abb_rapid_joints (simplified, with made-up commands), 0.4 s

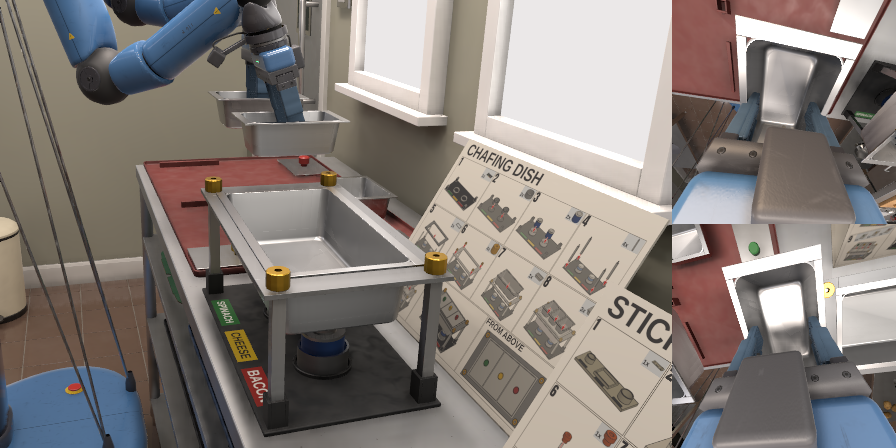R joints 38 16 112 11 -113 -31, 472 -460 272, 30 -1 -95, -1 -100 0, 67. L joints -49 47 60 0 -106 49, 475 -239 270, 0 -1 -100, -1 -100 1, 66. Torso joints 816. Base. Camera 124 -1594 490, 34 88 -32, 94 -35 4
T_ROB_R: MoveAbsJ [37.7,15.7,111.5,11.5,-112.8,-31.2], v10, fine, tool0;
T_ROB_R: g_MoveTo 67.2;
T_ROB_L: MoveAbsJ [-49.4,46.6,60.0,0.2,-106.5,49.1], v10, fine, tool0;
T_ROB_L: g_MoveTo 66.4;
Set_torso [815.5];
Set_base [0.0,0.0,0.0];

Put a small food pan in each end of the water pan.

T_ROB_R: MoveAbsJ [37.1,15.4,112.4,11.2,-113.2,-30.7], v200, fine, tool0;
T_ROB_R: g_MoveTo 71.7;
T_ROB_L: MoveAbsJ [-49.1,45.9,61.7,0.3,-107.2,48.9], v200, fine, tool0;
T_ROB_L: g_MoveTo 71.4;
Set_base [-8.8,-63.8,0.0];
